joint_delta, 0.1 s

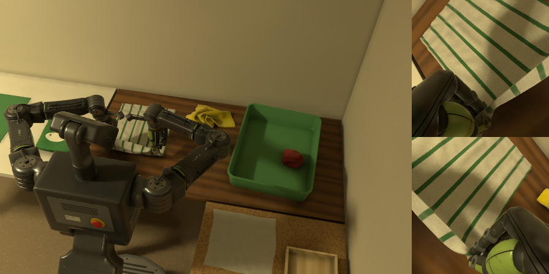R joints 85 32 -87 104 72 -84 64, 456 -81 864, -37 -5 -93, 92 14 -37, 0, tips 16 35 126, 20 49 125, 4 51 126, -12 47 122, -28 49 109. L joints 85 38 -87 106 73 -83 60, 457 120 862, -38 6 -92, -91 14 39, 0, tips 15 -39 125, 22 -50 125, 4 -48 126, -13 -47 122, -27 -49 109. Torso joints 350. Base. Camera -742 -498 2248, 68 11 -72, 18 -98 2

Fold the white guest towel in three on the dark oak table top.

R501501500503500499502500t501518494i500493497m500494497r500500500l500500500 L501501500503500499501500t501486495i499508497m500505497r500499500l500500500 B500500500
